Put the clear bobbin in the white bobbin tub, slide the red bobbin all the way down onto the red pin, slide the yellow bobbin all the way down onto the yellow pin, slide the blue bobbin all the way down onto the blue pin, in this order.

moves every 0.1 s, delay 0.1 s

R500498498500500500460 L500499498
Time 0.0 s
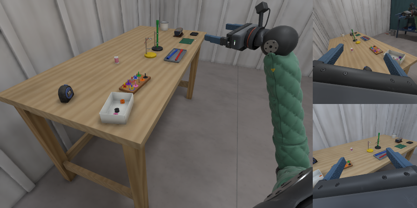C538 R555542417443507582580481557110e627647326 L368539375573507568560540431110e335624249

R496500499499501500460
R491503501497502500460
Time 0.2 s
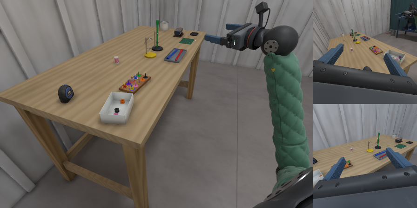C538 R555542417443507582580482557102e627647326 L368539375573507568560540431110e335624249

R480509505494504499460
R469516508491506498460
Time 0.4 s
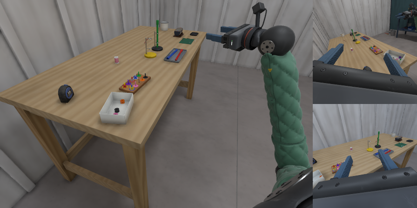C538 R553543417444510583581483556060e627647327 L368539375573507568560540431110e335624249

R461520510488508498500
R457523512486510498500
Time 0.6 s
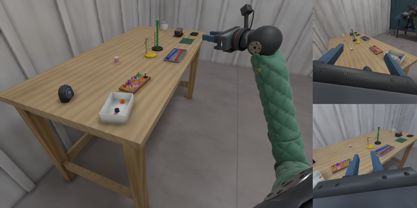C538 R545548420449516584583486554031e627645330 L368539375573507568560540431110e335624249

R456524512485510498500 L499498498
R455525512485510498500e478481540
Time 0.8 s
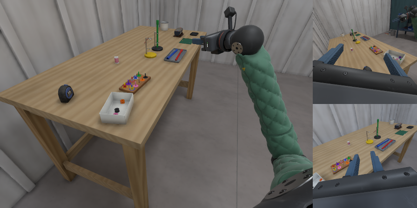C538 R537553422455526586587490549031e626641336 L368539375573507568560540431110e335624249

R455524512485510498500e469485541
R455524512485510498500e461489540
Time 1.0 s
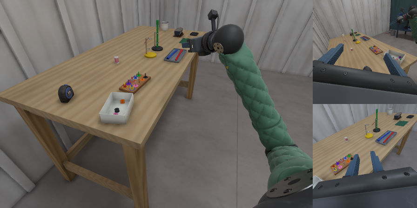C538 R527558425462535585590494543031e622636343 L368538375573507568560540431110e335623249

R455523512485509498500e460488538
R454524511485509498500e472475538
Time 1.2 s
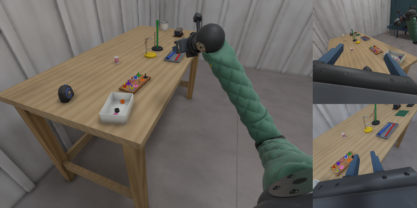C538 R518564428468545584593497537031e615634351 L368539375573507568560540431110e335624249

R455524512485510498500e483462538 L500498498
R457523512485510498500e485458537
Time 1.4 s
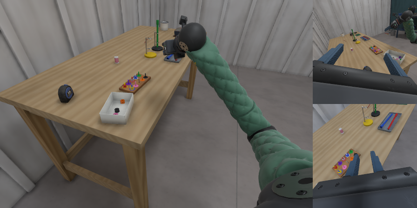C538 R509569431475554580595499531031e609629359 L369539375573507568560540431110e336623249

R457523512485509499500e478461535
R455524512485509499500e472464533 L500499499
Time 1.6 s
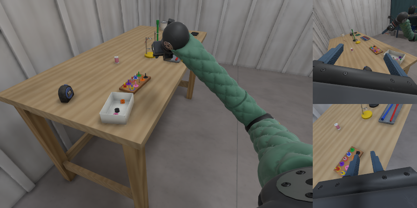C538 R500574433481562576597500524031e606620366 L369538375573507568560540431110e336623249

R455525512485509499500e468465531
R455525512485509499500e464467529
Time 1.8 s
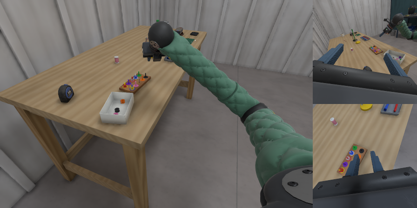C538 R491580436487570570599501516031e601613373 L369539375573507568560540431110e336623249

R456526511485509499500e463468527
R455529511485509499500e460468525
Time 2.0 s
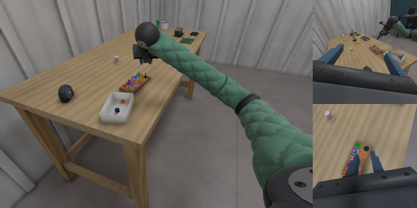C538 R482585439493577563600502510031e595605378 L369539375573507568560540431110e336623249

R460531510486509499500e464472520
R466531508489507499500e470477515
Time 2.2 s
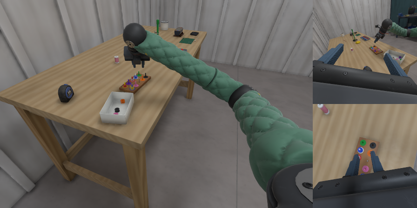C538 R473592441498583555600501503031e588598384 L369538375573507568560540431110e336623249

R478524505492504500500e479485510
R489514502496502500500
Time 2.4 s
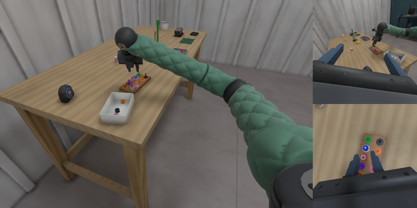C538 R467598443502587549600499498031e583593387 L369539374573507568560540431110e336623249

R497505500
R499501499
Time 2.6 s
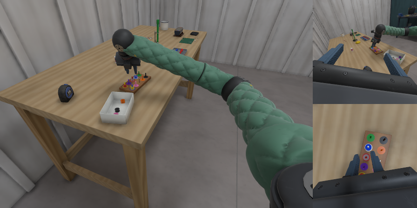C538 R466600443502588547600499496031e581591388 L369538374573507568560540431110e336623249

hold
hold
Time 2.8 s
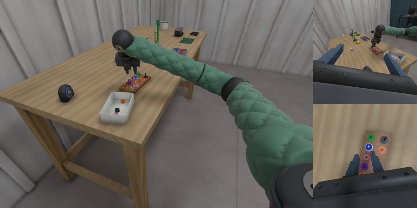C538 R465601443502588547600500496031e580592388 L369538374573507568560540431110e336623249

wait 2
R501498499
R502497498
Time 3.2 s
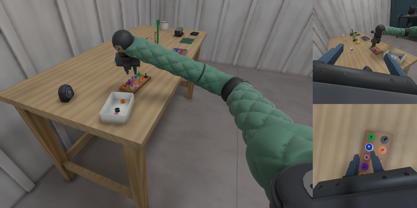C538 R465601443502588547600500497031e580592388 L369538374573507568560540431110e336623249

hold
hold
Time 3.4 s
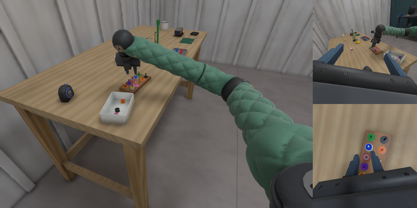C538 R466601443502588547600500497031e581592388 L369538374573507568560540431110e336623249

hold
R500502499
R500507499
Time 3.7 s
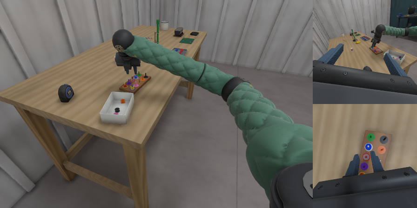C538 R466600443502588547600500497031e581592388 L369538374573507568560540431110e336623249

R501515499
R501520499
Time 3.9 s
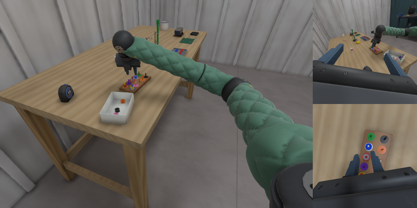C538 R465602443502588547600500497031e581592387 L369538374573507568560540431110e336623249

R500517499
R500510499
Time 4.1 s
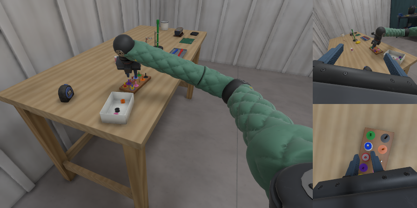C538 R466606443502588547600499497031e582594387 L369538374573507568560540431110e336623249

R500504499
R501501499
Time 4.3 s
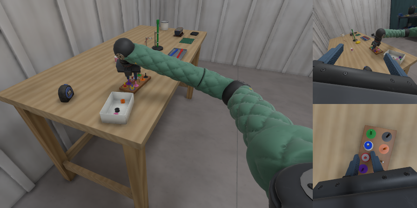C538 R465609443502588547600500497031e582595386 L369538374573507568560540431110e336623249

hold
R501499499500500500469
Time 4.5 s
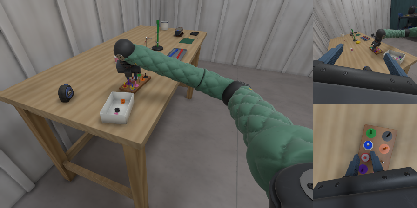C538 R465610443502588547600500497031e582595386 L369538374573507568560540431110e336623249

hold
hold
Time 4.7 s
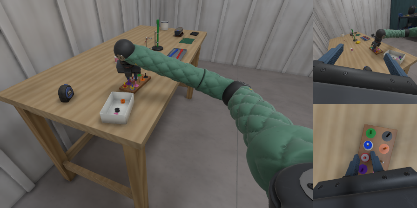C538 R466610443502588547600500497021e582595386 L369538374573507568560540431110e336623249

R500498499
hold
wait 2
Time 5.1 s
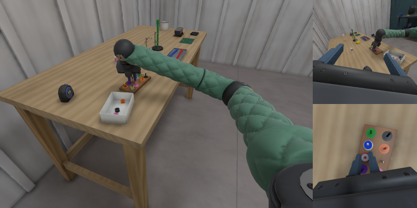C538 R465610443502588547600500497019e582595386 L369538374573507568560540431110e336623249

hold
R500498499
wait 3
R500495499
R500490499
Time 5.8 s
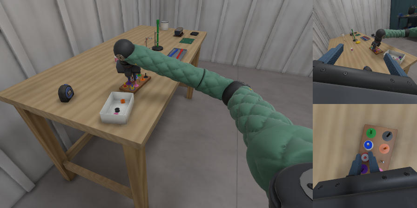C538 R465610443502588547600500497019e582595386 L369538374573507568560540431110e336623249

R500482499
R500474499
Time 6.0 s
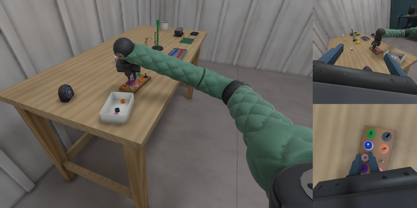C538 R465607443502588547600500497019e581595386 L369538374573507568560540431110e336623249

R500471497
R500474492500499500500e497483505
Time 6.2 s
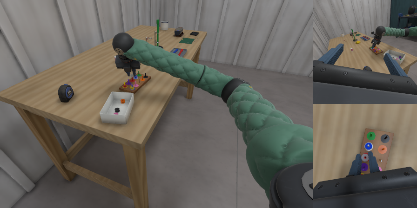C538 R465602443502588547600500497019e581593387 L369538374573507568560540431110e336623249

R499482479500498500500e503481504
R498489467500497500500e506486502
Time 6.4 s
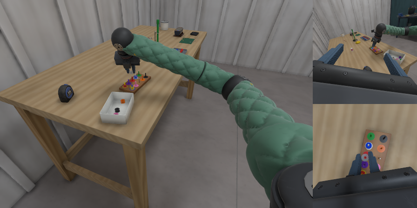C538 R465598441502588547600500498019e581590388 L369539374573507568560540431110e336623249

R496496455499496500500e506485502
R495498448499495500500e505490501
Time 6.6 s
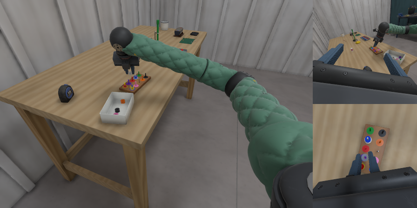C538 R464596433500588548600500500019e583586388 L369539374573507568560540431110e336623249

R495498445499495500500e503487502
R494499443499495500500e501488502
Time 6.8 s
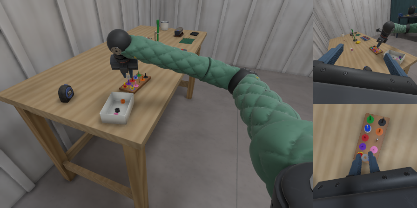C538 R463596423499588547600500504019e585583389 L369539374573507568560540431110e336623249

R494498445500495500500e499481504
R495500445499495500500e498481504
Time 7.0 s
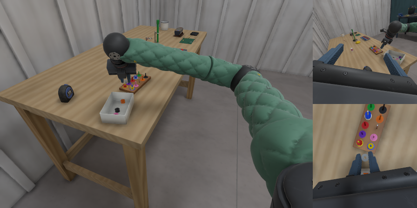C538 R462596411497588547600500507019e586580389 L369539374573507568560540431110e336624249

R496501449499495500500e494487503
R496502456499496500500e493486503
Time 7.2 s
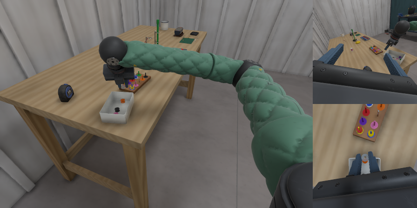C538 R461596400495588547599500511019e586575390 L369538375573507568560540431110e336623249

R497504469e494490503
R499503482499499500500e496496502
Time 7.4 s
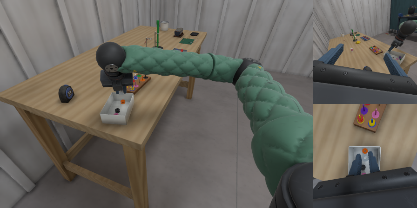C538 R460598392494588547599500513019e585573390 L369539375573507568560540431110e336624249

R500502493
hold
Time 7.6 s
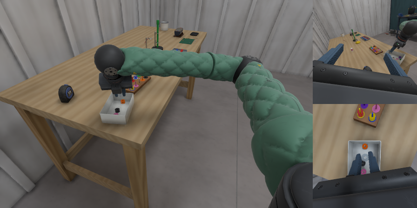C538 R460598390494588546599500514019e585571391 L369539375573507568560540431110e336624249

hold
hold
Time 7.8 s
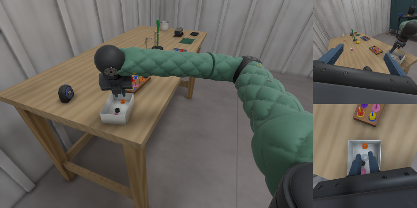C538 R460598390494589546599500514019e585571391 L369539375573507568560540431110e336623249

R501499499501503500500e495499501
R501501499501506500500e493494502
R501505498500510500500e490489503
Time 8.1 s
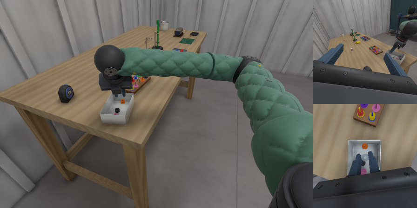C538 R460599390495588546599500512019e584571391 L369539375573507568560540431110e336624249

R501511498500512500500e491485504
R501518499500510500500e492487503
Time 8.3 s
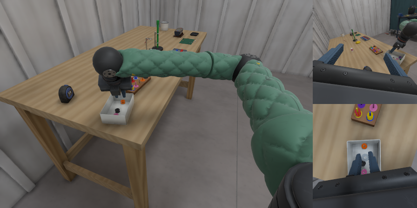C538 R460600389498588547600499506019e583569391 L369539375573507568560540431110e336624249

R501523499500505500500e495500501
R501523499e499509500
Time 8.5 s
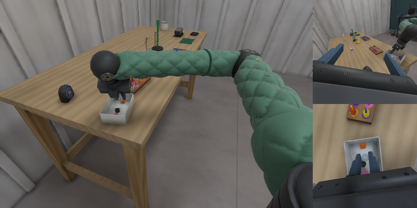C538 R460603389501588547600499498019e582564392 L369539375573507568560540431110e336623249

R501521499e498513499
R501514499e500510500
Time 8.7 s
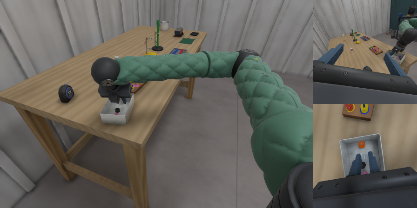C538 R461609389502588547600499497019e582566392 L369539375573507568560540431110e336623249

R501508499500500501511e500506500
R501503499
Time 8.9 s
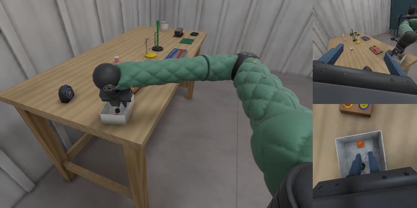C538 R460612389502588547600500497019e582568392 L369539374573507568560540431110e336623249

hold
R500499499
